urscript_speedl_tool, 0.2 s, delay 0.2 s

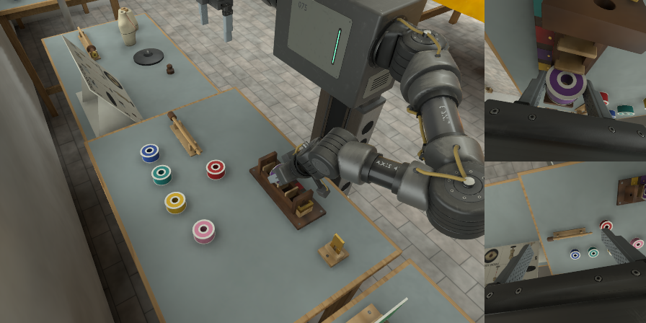R -74 441 885, 0 100 0, 58 0 -82, 110. L 110 734 605, -29 84 47, -85 0 -53, 57. Camera 795, 0 75 67, 100 0 0

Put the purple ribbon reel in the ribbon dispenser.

speedl(in_tool([0.000, 0.000, 0.000, 0.00, 0.00, 0.00]), a=5) # right
rq_move(0) # right
speedl(in_tool([0.000, 0.000, 0.000, 0.00, 0.00, 0.00]), a=5) # left
rq_move(97) # left
